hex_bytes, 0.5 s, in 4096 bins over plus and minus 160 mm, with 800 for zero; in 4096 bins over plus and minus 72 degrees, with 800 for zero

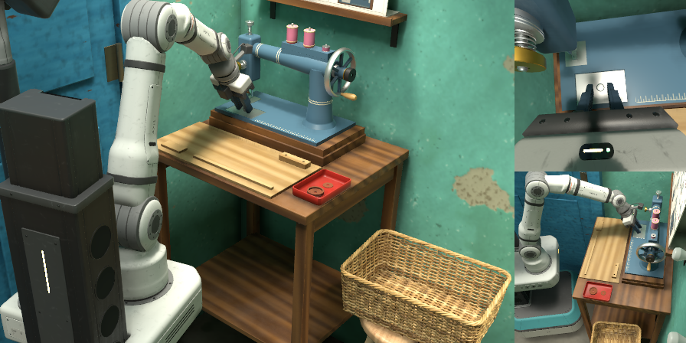R -30 722 1775, 32 86 39, 76 1 -65, 26. Base. Camera 793, 0 46 89, 100 -1 0

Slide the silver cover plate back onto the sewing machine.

7ED8026158038007F8C3E800800800
